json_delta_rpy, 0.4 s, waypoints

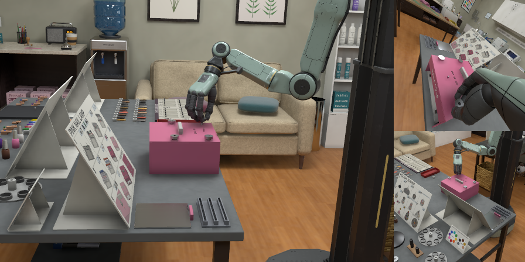R 503 -95 148, -2 1 -100, 71 70 0, 20, tips 19 37 149, 27 75 150, 5 77 150, -16 71 145. Base. Camera 698 1608 577, -10 -96 -27, -100 9 4

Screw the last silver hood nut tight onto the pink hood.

{"arm": {"position": {"x": 1.5, "y": -0.4, "z": -1.6}, "grip": 0.05, "thumb": {"thumb_x": 1.2, "thumb_y": 9.2, "thumb_z": -2.6}, "index": {"index_x": -0.7, "index_y": -5.8, "index_z": -2.2}, "middle": {"middle_x": 0.3, "middle_y": -4.3, "middle_z": -1.4}, "ring": {"ring_x": 0.0, "ring_y": -0.1, "ring_z": 0.0}}}
